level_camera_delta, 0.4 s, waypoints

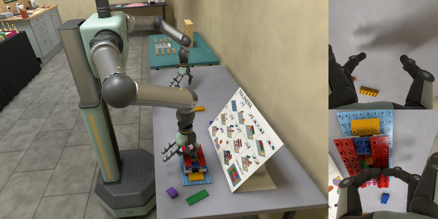R 56 733 686, 0 100 0, -100 0 -8, 1, tips 0 -13 127, 23 99 133, 0 6 127, -23 101 131. L 103 738 1389, 0 100 1, 89 0 46, 76, tips 0 48 145, 23 -102 129, 0 -46 146, -23 -101 131. Base. Camera 1558, -3 57 82, 100 6 0

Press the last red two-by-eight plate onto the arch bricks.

R495516500500500500512t500497504i500504497m500509505r500501499 L500500501500500500499t500500500i500501501m500500500r500497497 B500500500
